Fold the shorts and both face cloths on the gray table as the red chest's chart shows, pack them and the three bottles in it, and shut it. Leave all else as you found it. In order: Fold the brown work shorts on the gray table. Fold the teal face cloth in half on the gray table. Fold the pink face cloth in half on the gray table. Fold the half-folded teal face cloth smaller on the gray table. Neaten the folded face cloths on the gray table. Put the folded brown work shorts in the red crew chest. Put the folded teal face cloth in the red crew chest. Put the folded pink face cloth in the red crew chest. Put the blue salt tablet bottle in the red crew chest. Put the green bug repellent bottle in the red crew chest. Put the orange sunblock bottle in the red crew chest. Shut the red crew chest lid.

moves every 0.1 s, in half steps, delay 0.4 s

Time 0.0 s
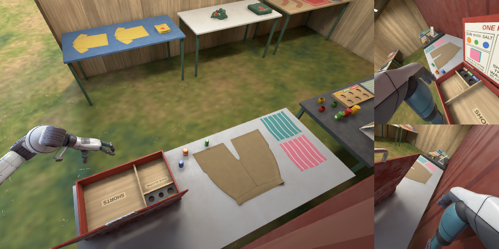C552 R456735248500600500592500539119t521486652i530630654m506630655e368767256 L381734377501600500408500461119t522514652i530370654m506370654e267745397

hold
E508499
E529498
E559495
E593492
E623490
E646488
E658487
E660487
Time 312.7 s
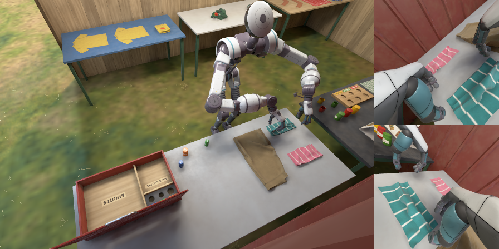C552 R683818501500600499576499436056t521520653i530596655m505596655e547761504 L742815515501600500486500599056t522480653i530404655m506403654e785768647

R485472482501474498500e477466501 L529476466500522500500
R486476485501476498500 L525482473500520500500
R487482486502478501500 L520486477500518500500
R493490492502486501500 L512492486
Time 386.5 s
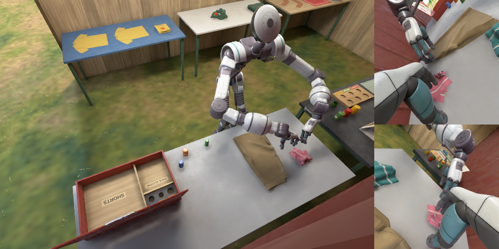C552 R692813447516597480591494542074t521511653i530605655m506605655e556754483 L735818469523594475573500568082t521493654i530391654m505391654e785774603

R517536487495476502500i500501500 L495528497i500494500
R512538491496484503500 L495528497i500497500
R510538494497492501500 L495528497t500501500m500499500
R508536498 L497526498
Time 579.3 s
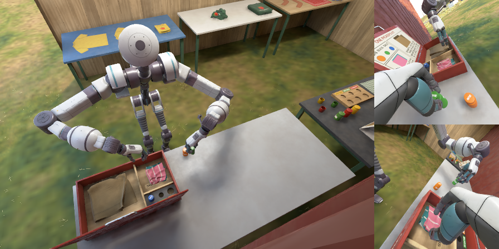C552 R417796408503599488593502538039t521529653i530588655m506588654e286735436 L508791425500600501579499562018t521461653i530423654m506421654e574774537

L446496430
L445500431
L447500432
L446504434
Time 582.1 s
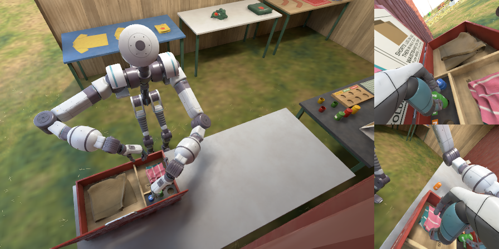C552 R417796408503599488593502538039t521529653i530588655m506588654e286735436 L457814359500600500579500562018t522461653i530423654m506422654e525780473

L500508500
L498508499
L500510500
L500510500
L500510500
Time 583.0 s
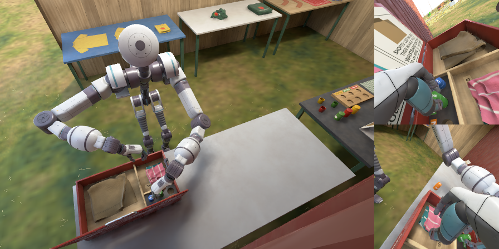C552 R417796408503599488593502538039t521529653i530588655m506588654e286735436 L457817359500600500579500562018t522461653i530423654m506422654e525781473

L500508500
L500510500
L500510500
L500510500
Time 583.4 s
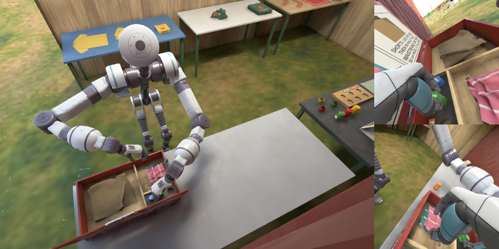C552 R417796408503599488593502538039t521529653i530588655m506588654e286735436 L457820359500600500579500562018t522461653i530423654m506422654e524782474

L500508500
L500510500t501486496i500508498m500506497
L500508500
hold
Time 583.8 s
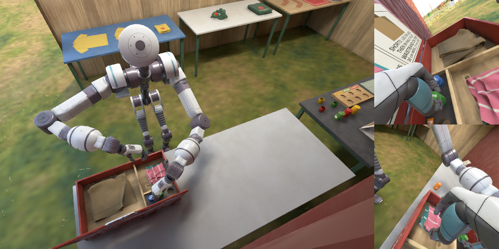C552 R417796408503599488593502538039t521529653i530588655m506588654e286735436 L457821359500600500579500562018t522461653i530423654m506422654e524783474

L500500500
hold
hold
hold
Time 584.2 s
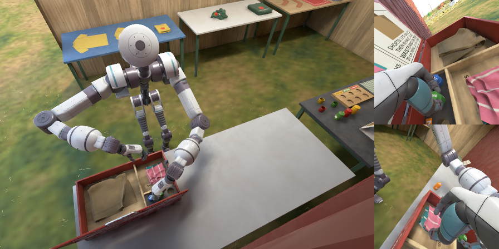C552 R417796408503599488593502538039t521529653i530588655m506588654e286735436 L456823359500600500579500562018t522461653i531424654m506422654e524784475

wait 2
Lt500490497i499506498m500504498
Lt500497499i500502499m500502499
Lt500501500i500499500m500499500
hold
Li500499500m500499500
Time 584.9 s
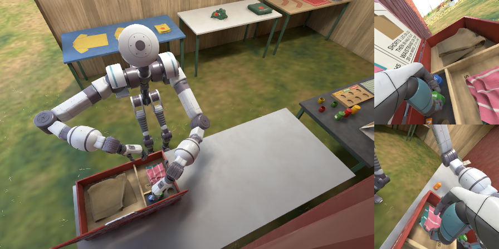C552 R417796408503599488593502538039t521529653i530588655m506588654e286735436 L456823359500600500579500562018t522461653i530423654m506422654e524784475

Lt500501500i500499500m500499500
Lt500502500i500498500m500498500
Li500498500m500498500
Li500498500
Lt500503500i500497500m500497500
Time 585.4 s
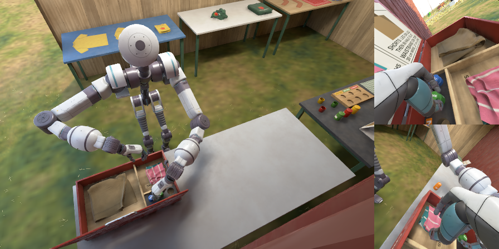C552 R417796408503599488593502538039t521529653i530588655m506588654e286735436 L456823359500600500579500562021t522463653i531422654m505421654e524784475

Lm500498500
Li499498500
hold
L500498500i499499500
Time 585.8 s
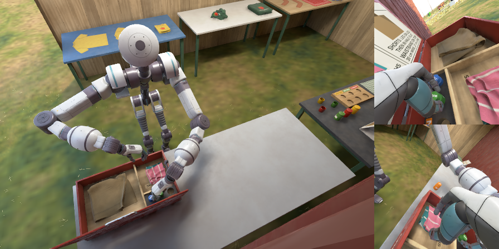C552 R417796408503599488593502538039t521529653i530588655m506588654e286735436 L457823359500600500579500562025t522465653i531420654m505419654e524784475

L500496500
hold
hold
hold
L500486500
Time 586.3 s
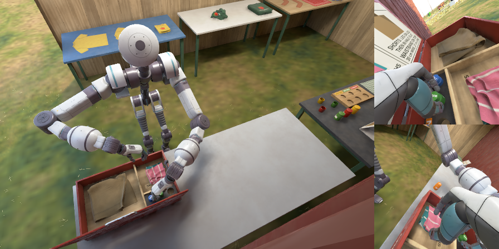C552 R417796408503599488593502538039t521529653i530588655m506588654e286735436 L456823359500600500579500562030t522467653i530417654m505417654e524784475

L500472500
L502458501
L502456504
L503450506t499500500
L505448512
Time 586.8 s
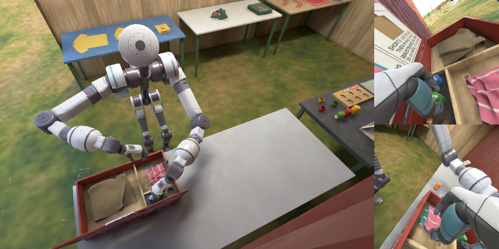C552 R417796408503599488593502538039t521529653i530588655m506588654e286735436 L457822359500600500579500562030t522467653i530417654m505417654e524783474

L508446518500498500500
L513446526500496500500t500502500i500498500m500498500
L517448535499492502500
L521452544499488502500
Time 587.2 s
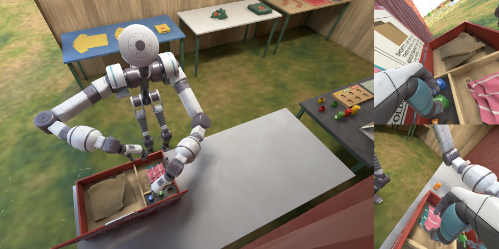C552 R417796408503599488593502538039t521529653i530588655m506588654e286735436 L457811360500600500579500562031t522467653i530417654m505417654e527779473

L526462554499486502500t500503500i500497500m501497500
L528466560499484502500t500502500i500499500m501498500e554502547
L531474566499482502500t500504500i500496500m500496500
L531478571499482502500t500501500i500499500m500499500
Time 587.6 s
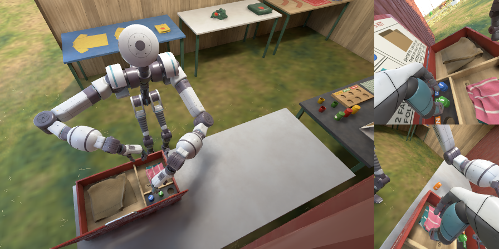C552 R417796408503599488593502538039t521529653i530588655m506588654e286735436 L460800366500600499576501565034t521469653i530415654m505415654e533778478

L533486575499482502500t500504500i500496500m500496500
L533488575499482502500t500501500i500499500m500499500
L535494576499480502500t500505500i500496500m500496500
L535496576497480501500t501501500i500499500m500499500
